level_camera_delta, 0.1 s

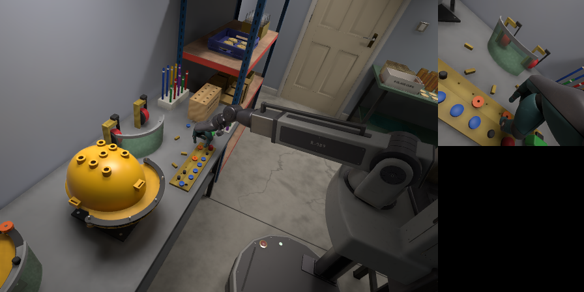R 46 719 840, 0 100 0, -93 0 37, 18, tips 15 22 122, 15 73 123, 6 37 87, -9 31 78, -18 32 70. Base. Camera 782, 12 65 75, 98 -18 0

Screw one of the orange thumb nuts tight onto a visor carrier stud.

R511510523499500497501t500500500i500501500m500500500r500501500l500501500 B500500500
